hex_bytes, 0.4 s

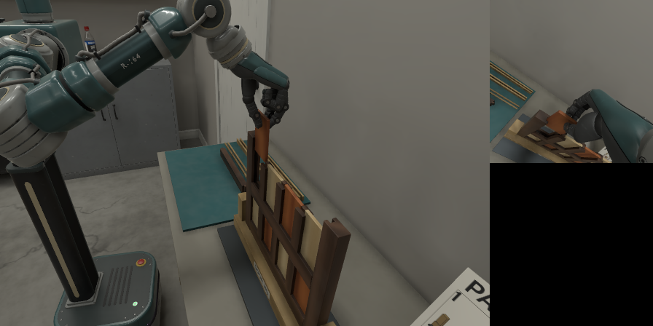R 39 214 530, 3 100 0, 95 -3 32, 1, tips 15 38 124, 23 55 125, 6 55 125, -10 43 56, -22 41 51. Base. Camera 571, 1 51 86, 100 -1 0

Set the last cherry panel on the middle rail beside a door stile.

8037FF824800800800FFF800800800805813808800800800800800800800800800800800800
